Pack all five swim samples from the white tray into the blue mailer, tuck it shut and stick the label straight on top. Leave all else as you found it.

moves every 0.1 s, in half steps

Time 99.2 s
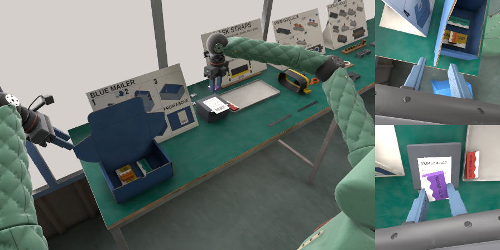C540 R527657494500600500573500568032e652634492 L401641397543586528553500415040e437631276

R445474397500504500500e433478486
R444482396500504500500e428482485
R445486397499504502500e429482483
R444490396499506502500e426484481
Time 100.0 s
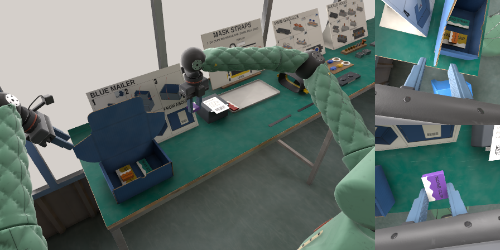C540 R502654452501600501578499563032e625623483 L401641397543586528553500415040e437631277

R436506403499504502500e410492466
R433508403499506502500e407492461
R431508403
R431510409500504500500
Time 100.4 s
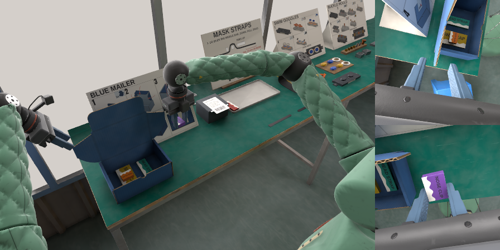C540 R488656432500600500580499560032e608620475 L401641397543586528553500415040e437631277

R430512411500504500500
R427514411499506502500e405504447
R426516413e407504443
R425518414500504503500e404508438
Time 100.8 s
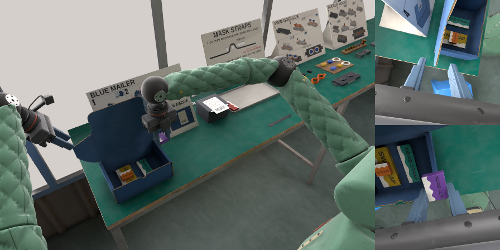C540 R472660413501600500582499558032e589619465 L401641397543586528553500415040e437631277

R424518419502504501500e403514435
R421520419500504500500e405518429
R420520420499504502500
R419522422500504503500
